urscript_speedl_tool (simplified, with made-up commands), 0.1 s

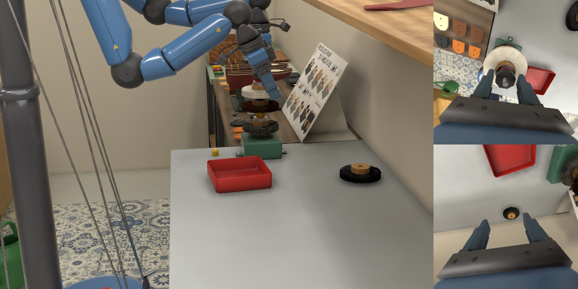R 134 409 1673, 39 92 3, -8 0 100, 72. L 119 414 1937, 0 100 0, 21 0 -98, 50. Base. Camera 682, -1 32 95, 100 4 0

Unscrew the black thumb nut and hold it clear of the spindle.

right: speedl(in_tool([0.000, 0.000, 0.000, 0.00, 0.00, 0.00]), a=5)
right: rq_move(60)
left: speedl(in_tool([-0.007, 0.001, -0.003, 0.00, 0.00, 0.03]), a=5)
left: rq_move(228)
set_base([0.000, 0.000, 0.00])
